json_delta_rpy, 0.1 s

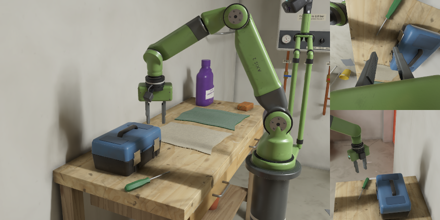R 387 61 1029, 6 -13 -99, 88 48 -1, 41. Camera -151 999 1390, 45 -85 -28, -88 -47 0

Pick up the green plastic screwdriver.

{"arm": {"position": {"x": 5.3, "y": 19.7, "z": -19.0}, "rotation": {"roll": -1.0, "pitch": -0.3, "yaw": -8.1}}}
